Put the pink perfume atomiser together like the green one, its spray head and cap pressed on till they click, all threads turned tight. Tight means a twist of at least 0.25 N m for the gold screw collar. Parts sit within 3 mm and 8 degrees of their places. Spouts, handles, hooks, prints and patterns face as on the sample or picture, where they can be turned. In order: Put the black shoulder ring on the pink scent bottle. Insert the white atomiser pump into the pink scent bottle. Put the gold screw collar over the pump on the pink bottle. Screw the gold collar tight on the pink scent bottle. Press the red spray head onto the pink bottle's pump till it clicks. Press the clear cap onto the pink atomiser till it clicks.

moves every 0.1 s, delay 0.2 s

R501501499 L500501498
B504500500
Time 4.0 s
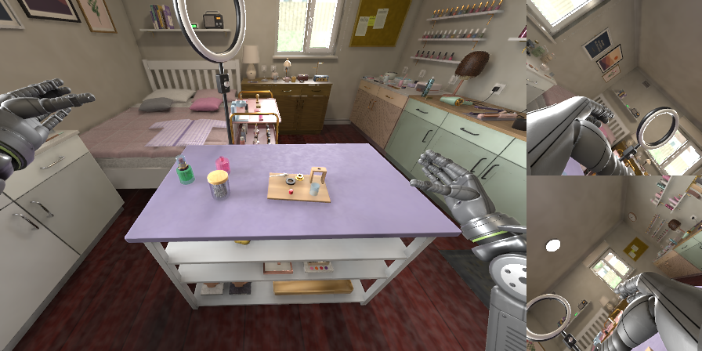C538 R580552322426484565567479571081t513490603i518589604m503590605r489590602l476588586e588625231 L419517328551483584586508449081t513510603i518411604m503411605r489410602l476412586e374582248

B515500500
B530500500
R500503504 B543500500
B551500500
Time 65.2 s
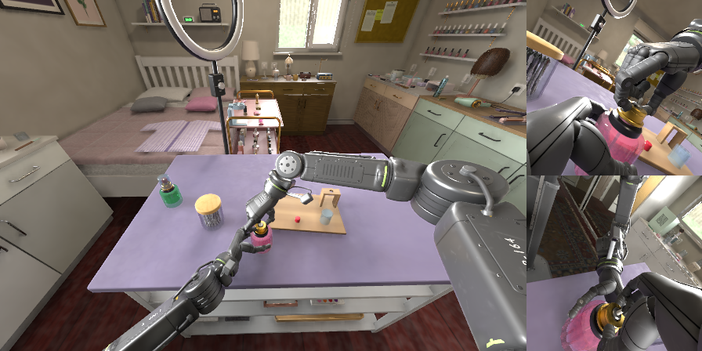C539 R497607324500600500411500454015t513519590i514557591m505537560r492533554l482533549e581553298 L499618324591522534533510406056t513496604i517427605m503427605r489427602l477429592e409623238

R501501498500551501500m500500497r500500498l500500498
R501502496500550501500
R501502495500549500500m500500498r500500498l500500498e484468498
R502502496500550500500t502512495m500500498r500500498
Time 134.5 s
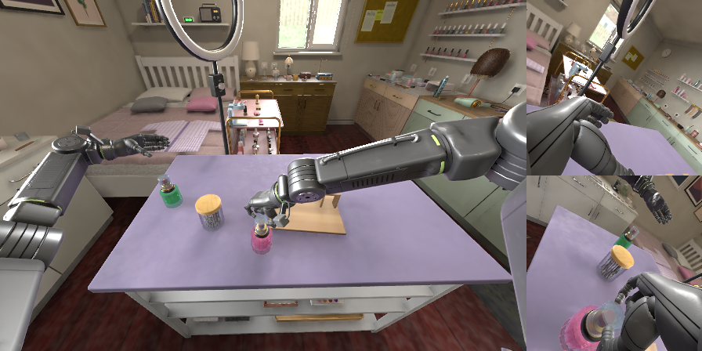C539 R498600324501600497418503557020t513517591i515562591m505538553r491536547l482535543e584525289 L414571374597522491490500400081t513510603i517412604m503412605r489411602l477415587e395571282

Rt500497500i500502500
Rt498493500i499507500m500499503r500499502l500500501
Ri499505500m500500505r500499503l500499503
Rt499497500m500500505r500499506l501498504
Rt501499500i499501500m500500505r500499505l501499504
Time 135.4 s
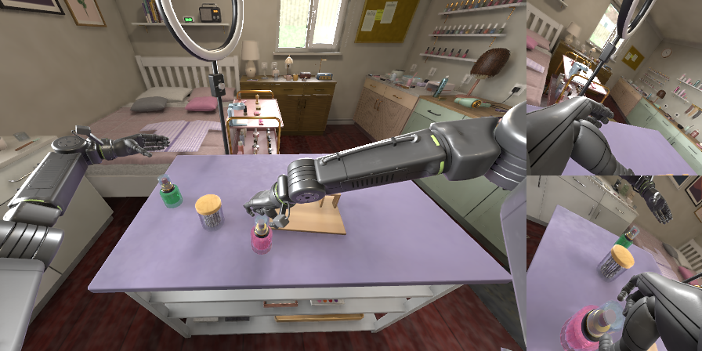C539 R498600324501600497418503557032t512509591i513569591m505537559r491534553l482533547e584526289 L414571374597522491490500400081t513510603i517412604m503412605r489411602l477415587e395571282

R501499497r500500502l500500501
R501494497
R502486496l501500501
R504476493
R507469487
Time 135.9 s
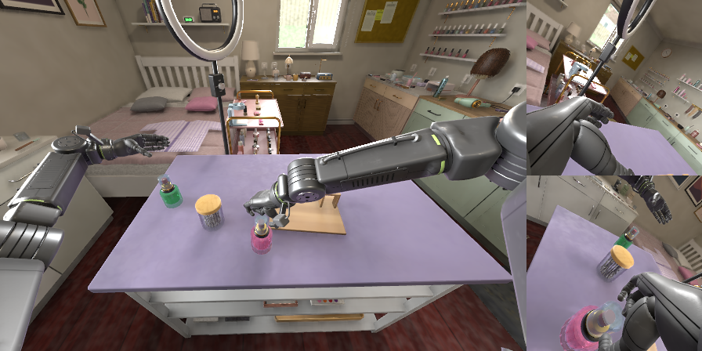C539 R498599324501600497418503557032t513509591i513570591m505537562r491534555l482533549e584525289 L414571374597522491490500400081t513510603i517412604m503412605r489411602l477415587e395571282

R511468479
R516470472e515490485
R519474467e517491482
R519478467
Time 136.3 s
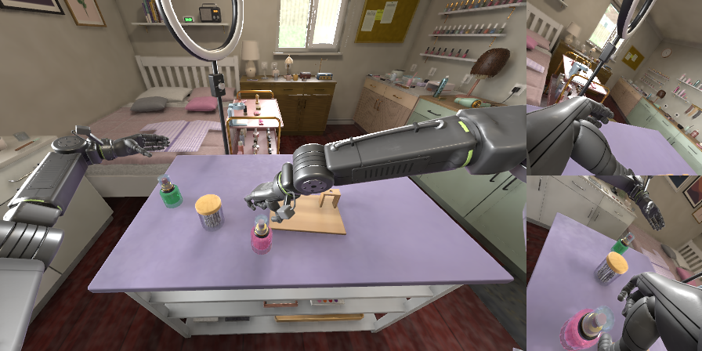C539 R499590321501600497418503557032t513509591i513570591m505537562r491534556l482533550e588521285 L414571374597522491490500400081t513510603i517412604m503412605r489411602l477415587e395571282

R515484472
R511490480
hold
R503499494
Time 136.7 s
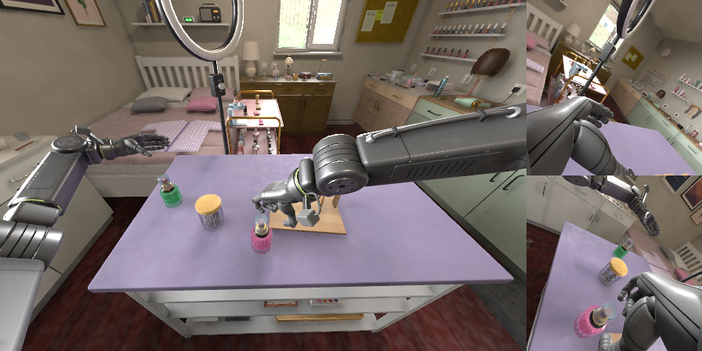C539 R505581311501600497418502557032t513509591i513570591m505537562r491534556l482533550e595517276 L414570374597522490490500400081t513510603i517412604m503412605r489411602l477415587e395571282

hold
hold
hold
hold
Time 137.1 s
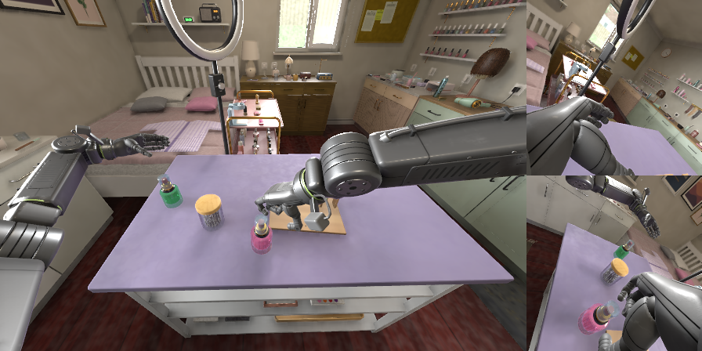C539 R506580309501600497418503557032t513509591i513570591m505537562r491534556l482533550e597517275 L414570374597522490490500400081t513510603i517412604m503412605r489411602l477415587e395571282

hold
hold
hold
hold
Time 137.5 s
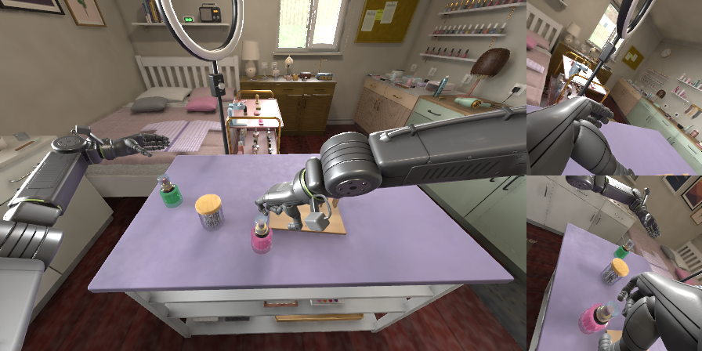C539 R506580309501600497418503557032t513509591i513570591m505537562r491534556l482533550e597517275 L414570374597522491490500400081t513510603i517412604m503412605r489411602l477415587e395571282

hold
hold
hold
hold
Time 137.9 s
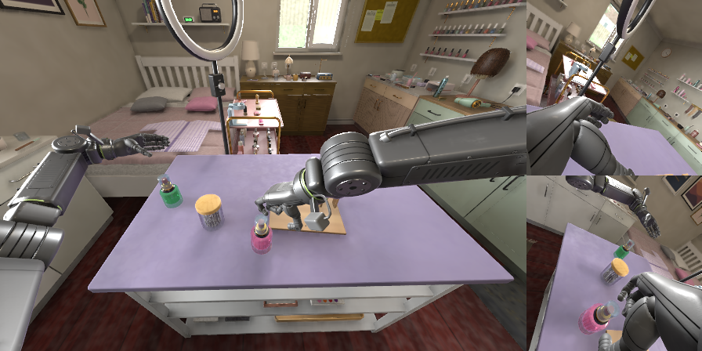C539 R506580309501600497418503557032t513509591i513570591m505537562r491534556l482533550e597517275 L414570374597522491490500400081t513510603i517412604m503412605r489411602l477415587e395571282

done
